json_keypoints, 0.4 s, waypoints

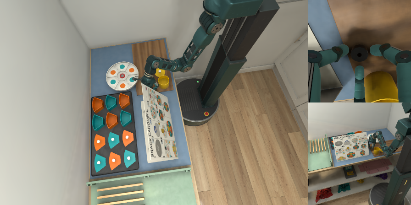R 456 119 37, 0 0 -100, -69 -72 0, 43, tips 0 -31 153, 26 15 152, -26 15 153. Base. Camera 434 668 1117, 1 -37 -93, -99 14 -6
{"arm": {"points": [456.3, 119.4, 157.5, 477.8, 142.2, 37.4, 434.2, 96.3, 37.5], "thumb": [0.0, -30.6, 152.8], "index": [25.7, 14.8, 152.3], "middle": [-25.7, 14.8, 152.5]}, "base": [0.0, 0.0, 0.000]}

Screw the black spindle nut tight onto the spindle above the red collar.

{"arm": {"points": [456.0, 119.5, 143.3, 471.7, 135.7, 23.3, 440.8, 103.0, 23.3], "thumb": [0.0, -20.3, 149.9], "index": [15.5, 9.6, 149.4], "middle": [-15.2, 9.4, 149.6]}, "base": [0.0, 0.0, 0.001]}
